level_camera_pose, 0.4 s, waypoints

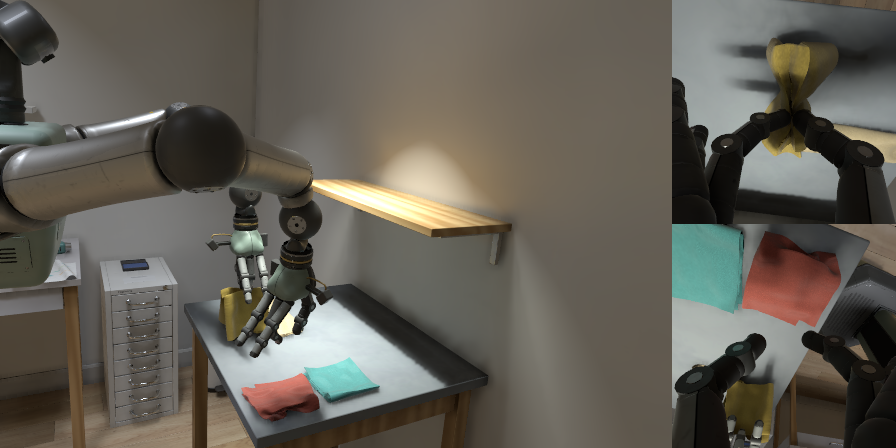R -65 413 855, -6 99 12, -65 5 -76, 31, tips 0 -25 145, 23 103 129, 0 23 146, -23 98 133. L -191 425 1105, 4 100 -6, -48 7 87, 0, tips 0 17 144, 23 -86 142, 0 -1 145, -23 -78 145. Base. Camera 560, 2 22 98, 100 -7 0
R484603464494599512435505424031t500500500i500500500m500500500r500500500 L452606526504600494452507587000t500500500i500500500m500500500r500500500 B500500500

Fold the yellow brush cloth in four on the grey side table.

R484603464494599512435505424030m500501500r500504496 L452606527510598482452521585000t500475488i500499500m500534475r500499499
